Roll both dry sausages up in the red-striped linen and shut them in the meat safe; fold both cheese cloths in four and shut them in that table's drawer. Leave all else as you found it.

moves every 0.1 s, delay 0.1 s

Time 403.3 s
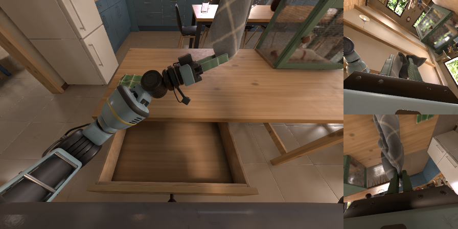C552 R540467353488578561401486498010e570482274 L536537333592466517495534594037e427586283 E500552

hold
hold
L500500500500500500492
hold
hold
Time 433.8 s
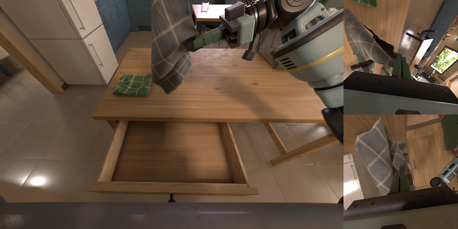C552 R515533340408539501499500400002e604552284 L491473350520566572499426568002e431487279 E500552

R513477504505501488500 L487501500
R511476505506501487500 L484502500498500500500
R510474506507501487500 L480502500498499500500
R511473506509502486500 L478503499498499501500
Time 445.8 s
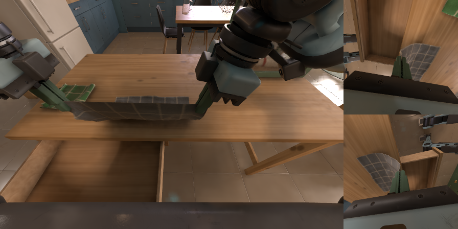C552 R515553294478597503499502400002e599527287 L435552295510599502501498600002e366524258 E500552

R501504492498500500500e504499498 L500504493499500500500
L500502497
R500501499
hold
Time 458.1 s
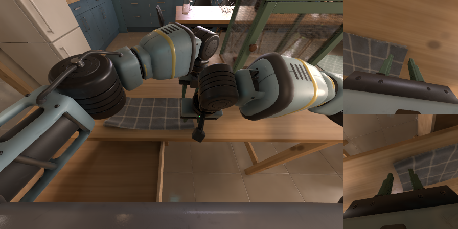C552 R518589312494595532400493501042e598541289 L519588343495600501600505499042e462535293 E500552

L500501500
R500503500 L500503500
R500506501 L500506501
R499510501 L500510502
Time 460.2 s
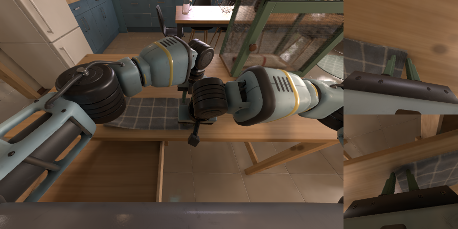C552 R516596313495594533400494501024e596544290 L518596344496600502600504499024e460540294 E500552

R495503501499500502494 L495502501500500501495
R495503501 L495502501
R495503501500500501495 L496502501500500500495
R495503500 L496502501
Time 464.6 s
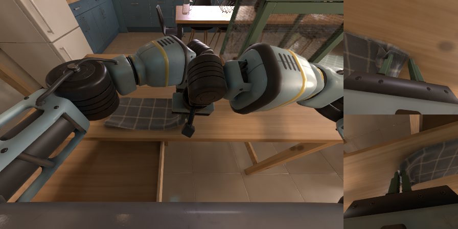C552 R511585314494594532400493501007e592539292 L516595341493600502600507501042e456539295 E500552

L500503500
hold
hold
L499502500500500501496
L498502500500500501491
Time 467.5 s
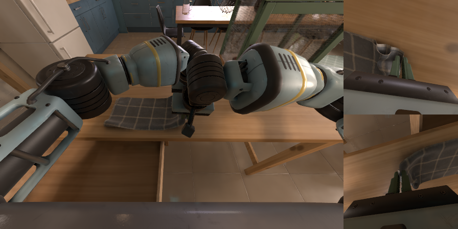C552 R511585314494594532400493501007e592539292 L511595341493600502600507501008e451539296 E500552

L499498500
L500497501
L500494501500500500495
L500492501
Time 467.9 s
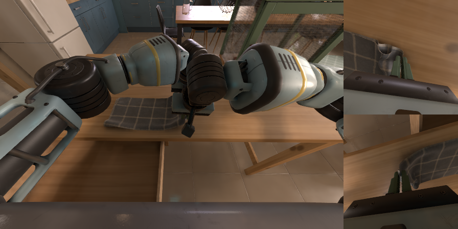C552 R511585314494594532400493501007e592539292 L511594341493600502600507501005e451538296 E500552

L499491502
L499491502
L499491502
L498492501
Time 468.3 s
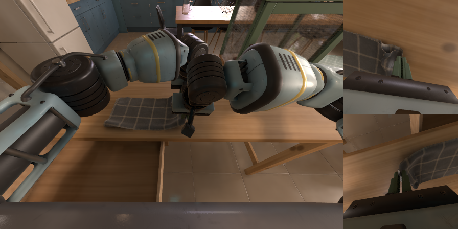C552 R511585314494594532400493501007e592539292 L511591341493600502600507501002e451537296 E500552

hold
L500499500
hold
hold
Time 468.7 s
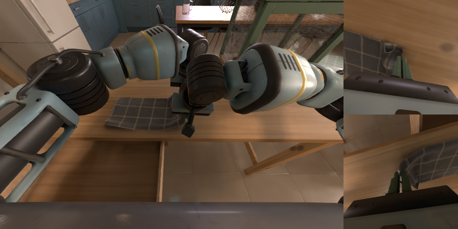C552 R511585314494594532400493501007e592539292 L510589342493600502600507501002e451535296 E500552

L500500500
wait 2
R499499500 L499498501
R498498500 L499496501
R497496500 L498493502
R496495500500499500500 L497490502500501499500
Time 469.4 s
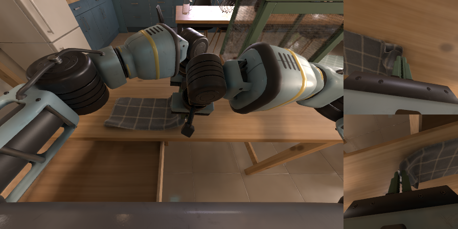C552 R511585314494594532400493501007e591538292 L510588342493600502600507501002e451535296 E500552

R495494500 L495487503e494491500
R494492500 L493486503500500499500e495488501
R492490500501499499500 L492485504499500499500e493490499
R491489500 L491484504500500498500e491493501
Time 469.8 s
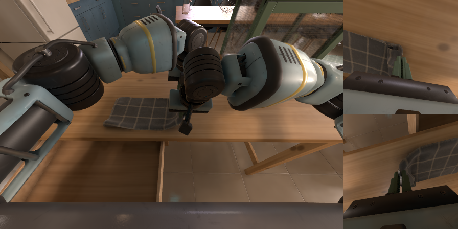C552 R509581313493595532400493500007e589537292 L508582343494600502600506500002e449531296 E500552

R489488500500500499500 L490484503500500498500
R489487500500500498500 L489485502500500498500
R489488500500500498500 L489486502500500498500
R491491500 L490489502500500498500
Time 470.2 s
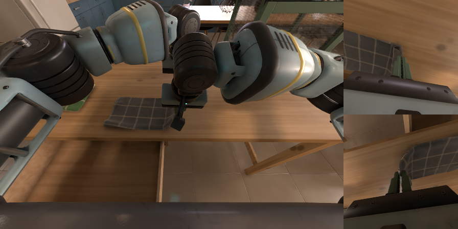C552 R504576313495594533400495500007e584533294 L504576344497600502600503500002e444528296 E500552

R493493500500500499500 L493492502500500498500
R496495500 L496496501
L498498500
hold
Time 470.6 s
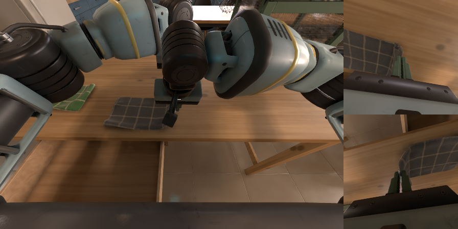C552 R501573313497594533400497500007e580531295 L501572345500600502600500500002e441527297 E500552

R500500500
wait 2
B500504500
B500509500
B500516500
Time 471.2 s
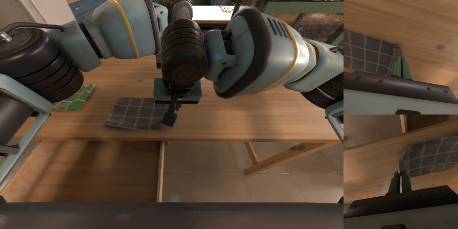C552 R501573314497594533400497500007e579531295 L500572345500600502600500500002e440527297 E500552

B500522500
B500527500
B500530500
B500533500
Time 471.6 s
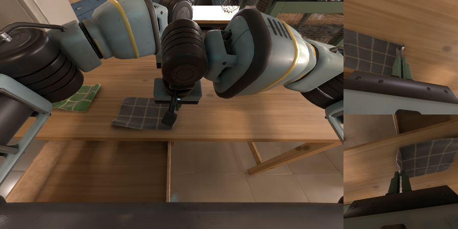C552 R501573313497594533400497500007e580531295 L500572345500600502600500500002e440527297 E500552

B500535500
B500535500
B500534500
B500532500
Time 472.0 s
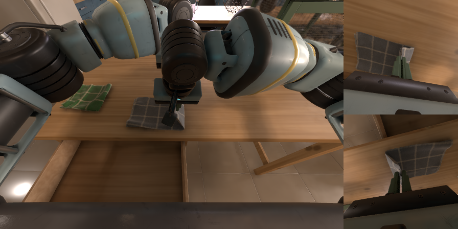C552 R501573313497594533400497500007e580531295 L500572345500600502600500500002e441527297 E500552

B500528500
B500523501
B500518501
B500512500
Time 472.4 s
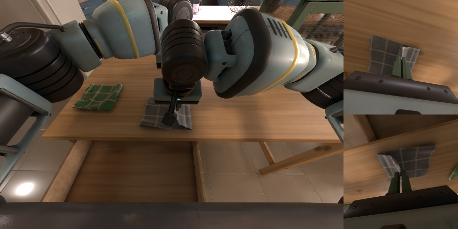C552 R501573313497594533400497500007e580531295 L501572345500600502600500500002e441527297 E500552

B500506499
hold
hold
hold
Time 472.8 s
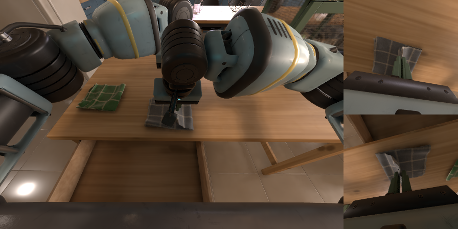C552 R501573314497594533400497500007e580531295 L501572345500600502600500500002e440527297 E500552

hold
R498501500500500499500 L498501500500500499500
R497503500500500498500 L496503500500500498500
R495505500500500497500 L493506500500500496500
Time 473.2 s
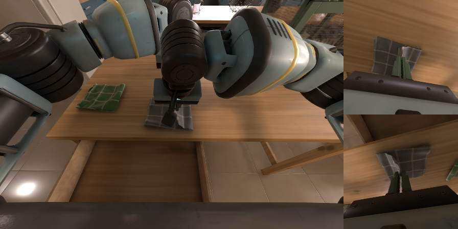C552 R501573314497594533400497500007e579531295 L500572345500600502600500500002e440527297 E500552

R493507500500501495500 L490507500500500494500
R491510500500501493500 L487509500500500492500
R489511500500500493500 L485510500500500490500
R488512501501500493500 L484512500500501490500
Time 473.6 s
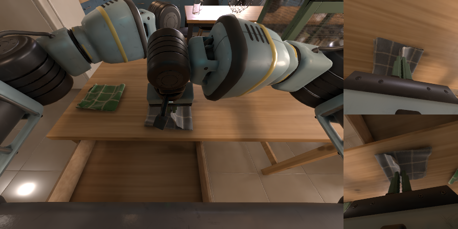C552 R498576313504594533400504500007e573531296 L496575345508600502600492500002e431530297 E500552

R488512501501500492500 L485512501500501490500
R488512500500500492500e475492500 L485513500500500491500
R488512499500500493500e475486498 L485513500500500491500
R488512500500501493500 L486513500500500491500
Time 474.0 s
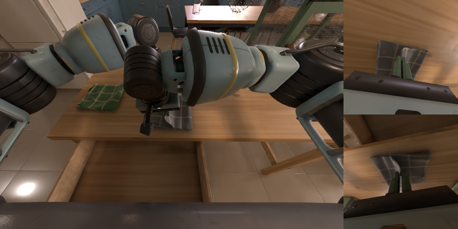C552 R493581314515593533401516500007e562530297 L489580345522597502597478499002e418537296 E500552

R488512500500500494500 L486513501500500491500
R490512500500500494500 L487514500500500492500
R491508500501500495500 L490508501501500494500
R494506499500500496500 L493506500501500496500
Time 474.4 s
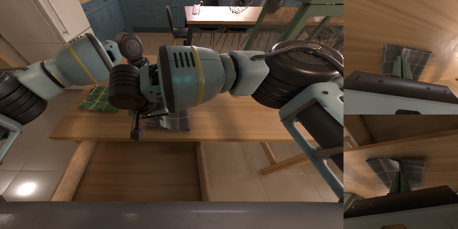C552 R488589314524591533403525501003e552531296 L484587345535594502594465499002e408544293 E500552

R497504499 L496504500500500497500
R498502500500500499500 L498502501
hold
L500500500
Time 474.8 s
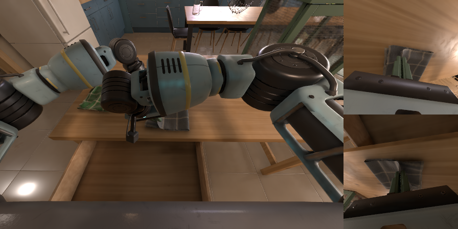C552 R486590314528590533404529501003e548532296 L481589346539592503592461499002e404547291 E500552

hold
hold
hold
R501500500
hold
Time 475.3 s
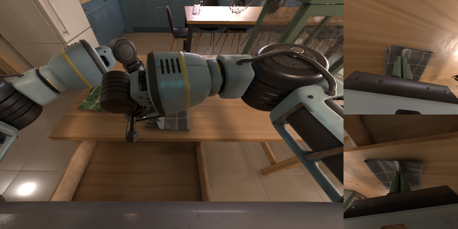C552 R486590314528590534404529501003e547532296 L481589346539592503592461499002e404547291 E500552

hold
hold
R498501500 L499501500
R497501500 L498502500500500499500
R494502500500500499500 L495504501
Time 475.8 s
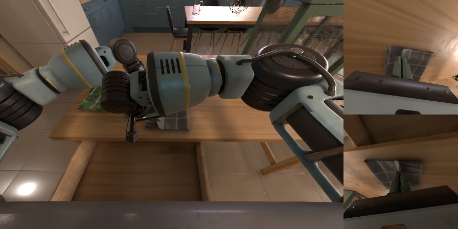C552 R486591314528590533404529501003e547532296 L481590346539592503592461499002e404547291 E500552

R491504500 L494505501500500498500
R489505500500500499500 L493506500500499498500
R489504500500500499500 L492506500500499498500
R489504499500500499500 L492506500500500498500
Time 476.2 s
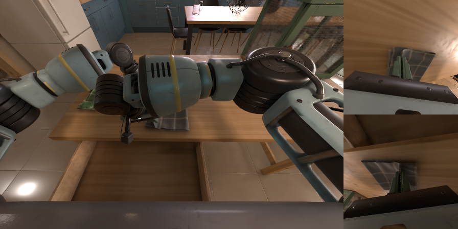C552 R482592314529590533405531501003e543533295 L479592346541591503591459499002e402549290 E500552

R490504500500500499500 L493506501501500498500
R493503500500500499500 L495505501
R496502500 L497503500500500499500
R498501500
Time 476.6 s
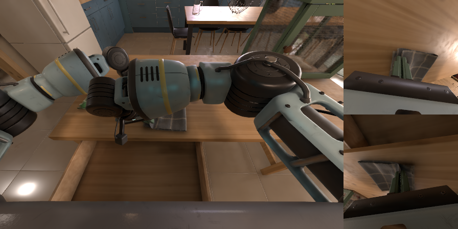C552 R479594314531589533405532501003e539535294 L476594346544590503590456499002e399550289 E500552

hold
hold
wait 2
R500500500500500500505 L500500500500500500510
R499499500 L499500500500500501506
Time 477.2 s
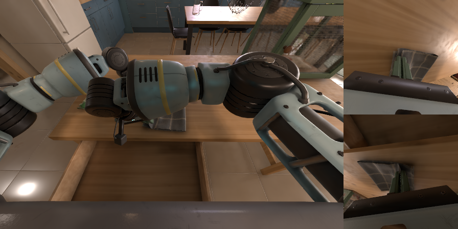C552 R478594314531589533405532501003e538535294 L476594346544590503590456499004e399551288 E500552

R499499500500500500509 L499499500
R499498500500500501500 L500499500500500501504
R500498500500500501507 L500499500500500501513
R500498500500500501500 L499498500
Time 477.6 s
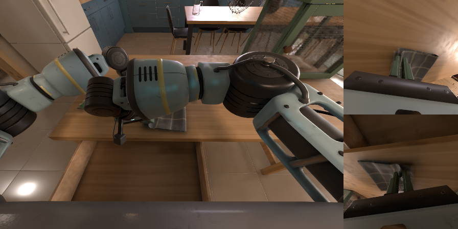C552 R478593314530589533405531501018e538535294 L476594346543590503590457499015e399550289 E500552

R499499500499500501506 L498498500500500501506
R497499500499500502500 L497498500500500502500
R495499500500500503500 L496499500500500503500
R491498500500500505500 L492498500500500505500
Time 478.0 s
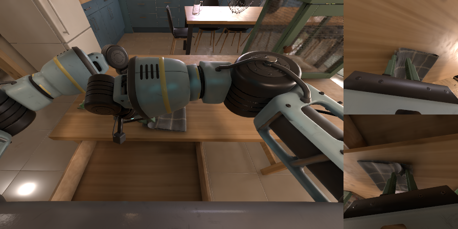C552 R477593314528590533404529501025e538535294 L475593346541591503591459499026e399550289 E500552

R488498500500500507500 L487497500500500507500
R485496500500500509500 L484495500500500509500
R484493500500500510509 L483492500499500510509
R487487500500500510500e504493501 L485486500499500510500
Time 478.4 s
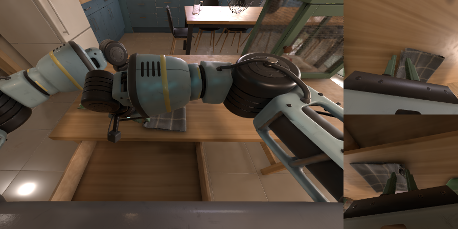C552 R471591314518593533402518501027e539535294 L469591346530595503595470499026e399547289 E500552

R492483500500500509508 L488482500500500510510
R496481500500500507500 L492479500500500509500
R499483500499500505500 L496480500500500506500e507482504
R500486500499500503500 L498484500500500504500
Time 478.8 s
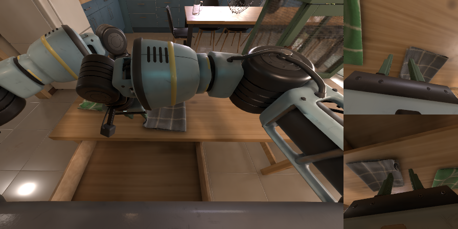C552 R468584314506594533400506501042e542533295 L464584346517598503599483499042e400540290 E500552

R501490500500500502500 L498489500500500503500
hold
hold
hold
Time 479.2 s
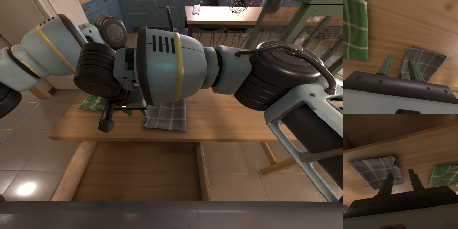C552 R469581315504595532400504501042e544531295 L464580346514599503599486499042e402536291 E500552

hold
R502500499500498500500 L501500499499499500500
R505500499499496500500 L501500498499496501500
R508500499499493500500 L501500497498493501500
R511500498499489500500 L502499495498490501500
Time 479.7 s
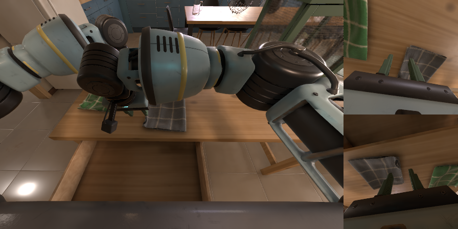C552 R470581314503595532400504497042e545531295 L464580345513599502599487504042e402536291 E500552

R515500497498486501500 L502499493497487502500
R518500496498484501500 L502499492497484502500
R519500495498483500500 L502500492497483502500
R518500495498483500500 L502500492497484502500
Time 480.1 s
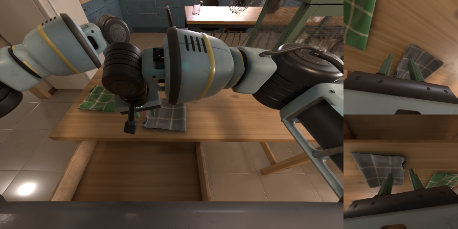C552 R476581313495595530403503475042e555532297 L465580342511599500596490524042e402536291 E500552

R518500496498483500500 L502500492496484502500
R519500496498483500500e526500499 L503500492496483502500e502495501
R519500495497483500500 L503500492496484503500
R518499495497483500500 L502499491497484503500
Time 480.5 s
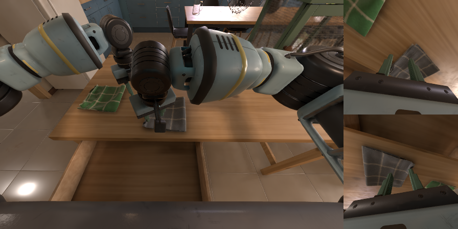C552 R485581311488596525413502451042e567533297 L466580339508600497588494548042e403535291 E500552

R518500496498483499500 L503500490497483501500
R517501497499483499500 L503501489498483500500
R516503498500483499500 L504502486499484500500
R514504498500483498500 L506502484499484499500
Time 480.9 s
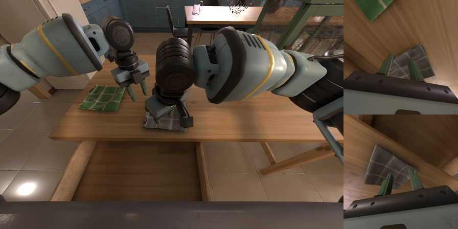C552 R492581309484597518428501430042e577535296 L467580334507600495573498568042e403535291 E500552

R513504499501484498500 L508503483500483498500
R512504500502484497500 L507504482501483497500
R512505501502484497500 L507504481502483497500e488500494
R512505500502483497500 L508504482502483497500e489498494
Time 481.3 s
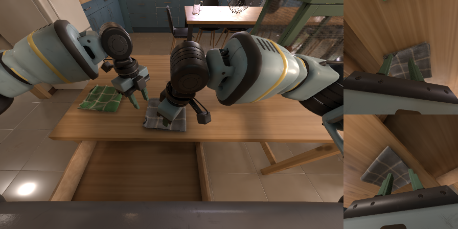C552 R498583309483597516448505415042e583537295 L470581326512599498554495584042e399536289 E500552

R513505500502483498500 L508503482502483497500
R512505500502484498500 L508504482501483497500
R512506500501484497500 L507504482501483497500
R511505500502484497500e509499497 L507503482501484497500
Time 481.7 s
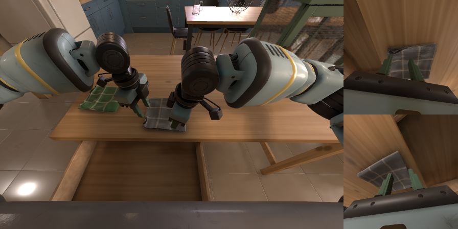C552 R503585309482597515471509405042e589538293 L474583319516599504530491595042e395536287 E500552

R511504500502486498500e511498496 L506503484501486497500
R509503500501488498500 L505502487501488498500
R506502501501492498500 L504501491501491499500
R504502500501495499500 L502502494500494499500
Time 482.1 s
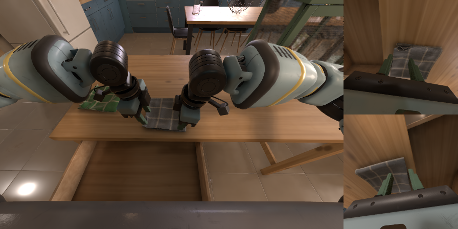C552 R507587309483598513491512401042e593538292 L476584312518598510510489599042e392537286 E500552

R502500500500497500500 L501501497
hold
hold
hold
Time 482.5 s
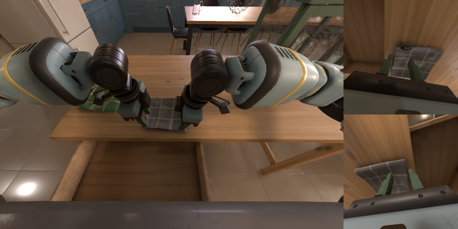C552 R508587309483598513494512401042e594538291 L476585311518598510507489599042e392537286 E500552

R500504500e499506502 L500504500e501507501
R500507500500501500500 L500509501501500500500e500508501
R500511500 L500513501
R499512501501501500500 L501514501501501500500
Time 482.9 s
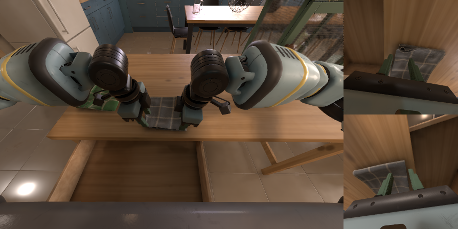C552 R508587308483598513493512401042e594538291 L476585311518598511507488599042e392538285 E500552

R500516500 L501518500
R500513500500501499500 L500516501
R500510500 L500513500
R500508500 L500509500
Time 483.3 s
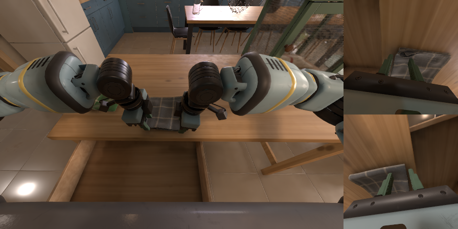C552 R508593309484598513492512401042e593541291 L477592311518598511508488599042e392541286 E500552

R500508500 L500507500
R500507500 L500507500
R500505500 L500506500
R500504500 L500504500
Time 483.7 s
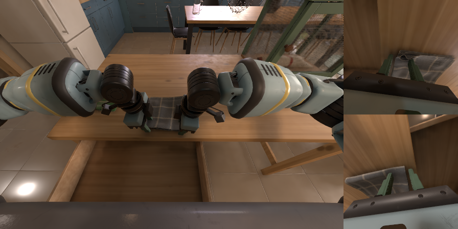C552 R508596309484598513492512401042e593543291 L477595311518598511508487599042e392543285 E500552

hold
hold
R500503501500500500495 L500504501500500500495
R500503502500500500491 L500504502500500500491
R501503503 L500504504
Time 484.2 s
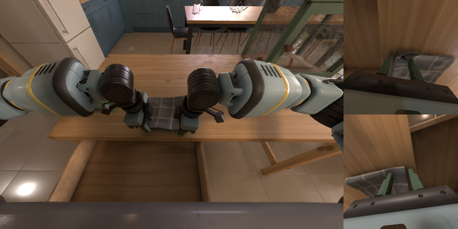C552 R508596309484598513492512401041e593543291 L477595311518598510508488599040e392543286 E500552

R501502505501500500494 L500504505501500500494
L500504506
R500502504500501500495 L500503505501500500495
R500502504 L501503506
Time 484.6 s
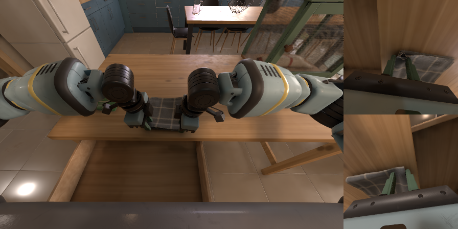C552 R508597310484598514492513401027e593543291 L477595312518598510508489599029e393543286 E500552

R500502504500500500495 L501503505501500500495
R501502504 L501503506
R501502503500500500496 L501503505501500499494
R501502503
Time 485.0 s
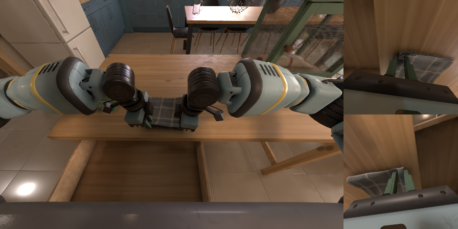C552 R508597311484598514492513401018e593544291 L477595313518598510508489599020e393544286 E500552

R500502503500500500495 L500503504501500500495
R500502503 L500503504
R501502503500500500495 L500503503500500500497
R501502503 L500503503
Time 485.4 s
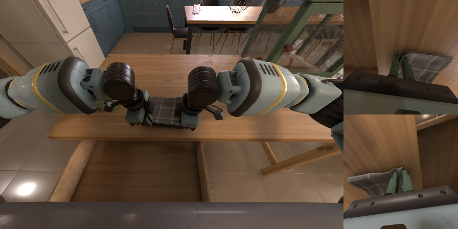C552 R508597312484598514492513401012e593544291 L477595315518598511508487599011e393544286 E500552

R501502504 L499504503
L499504503
R501502503 L499504503
hold
